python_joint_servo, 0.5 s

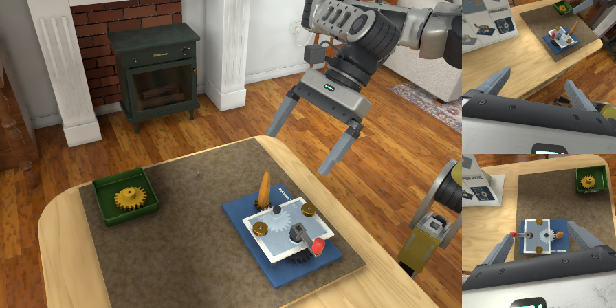R joints 59 80 -47 134 -117 81 57, 426 -316 214, 62 -7 -79, -10 -99 0, 110. L joints 48 42 -26 142 -105 89 17, 353 78 256, 41 -62 -67, -85 -52 -4, 110. Torso joints 462. Base. Camera 854 -58 601, -55 -53 -64, -72 69 4
right.servo_j([1.030, 1.405, -0.820, 2.345, -2.043, 1.422, 1.001])
right.gripper.move(0.110)
left.servo_j([0.837, 0.732, -0.452, 2.484, -1.835, 1.547, 0.300])
left.gripper.move(0.110)
torso.move(0.462)
base.move(0.000, 0.000, 0.000)

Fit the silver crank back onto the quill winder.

right.servo_j([1.021, 1.462, -0.811, 2.347, -2.011, 1.382, 0.977])
left.servo_j([0.838, 0.732, -0.453, 2.484, -1.836, 1.548, 0.301])
